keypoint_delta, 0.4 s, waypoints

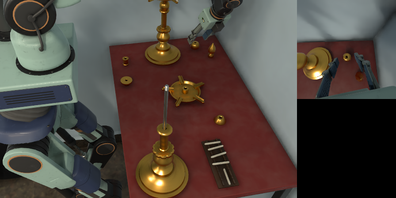R 206 679 1030, -22 87 45, 91 1 42, 62. Base. Camera 1466, 0 71 70, 100 0 0

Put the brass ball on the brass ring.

R495521512500500500500500500 B500500500
